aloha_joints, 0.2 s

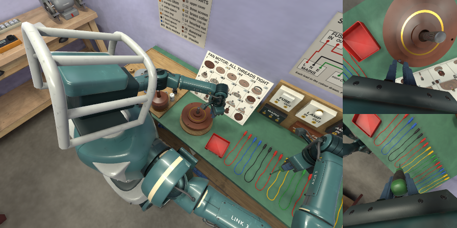R joints 118 83 -111 92 -86 97 -54, 401 -508 272, 0 0 -100, 89 -46 0, 29. L joints 76 -14 -89 47 -103 85 -155, 496 -118 113, 0 0 -100, 59 80 0, 17. Torso joints 449. Base. Camera -10 -288 928, 36 37 -85, 67 -74 -3
[1.332, -0.245, -1.547, 0.822, -1.795, 1.478, -2.702, 0.15, 2.054, 1.445, -1.933, 1.606, -1.506, 1.689, -0.943, 0.26, 0.449, 0.000, 0.000, 0.000]

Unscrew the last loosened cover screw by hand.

[1.317, -0.252, -1.555, 0.802, -1.801, 1.462, -2.712, 0.15, 2.055, 1.445, -1.932, 1.607, -1.506, 1.690, -0.943, 0.00, 0.449, 0.000, 0.000, 0.000]
